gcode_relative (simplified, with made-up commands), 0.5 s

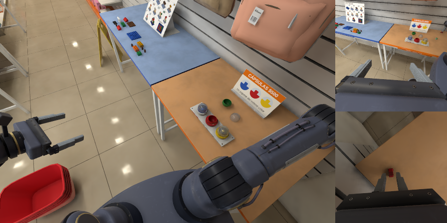R 85 -831 38, 0 0 -100, 35 94 0, 28. L 381 196 283, 43 -75 -50, -89 -46 -7, 110. Base. Camera 39 -27 717, 54 -20 -82, -34 -94 0

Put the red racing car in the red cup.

T1 G91 G1 X0.2 Y0.5 Z-10.0 A0.0 B-0.2 C0.0 S28.0
